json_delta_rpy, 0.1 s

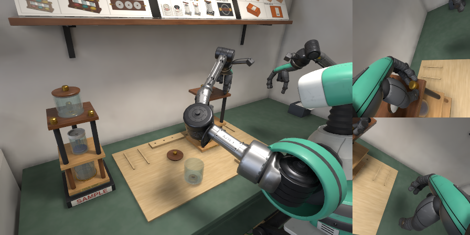R 436 -249 350, 0 0 -100, 98 -17 0, 64, tips 15 7 125, 24 86 125, 7 87 125, -10 40 66, -22 39 59. L 567 -41 333, 3 -5 -100, -63 78 -6, 16, tips 15 -31 123, 25 -63 125, 5 -62 125, -10 -43 56, -22 -42 51. Base. Camera -79 665 660, 74 -48 -46, -54 -84 2

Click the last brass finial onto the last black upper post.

{"right": {"grip": 0.66}, "left": {"position": {"x": 0.3, "y": 0.0, "z": 1.8}, "grip": 0.20}}
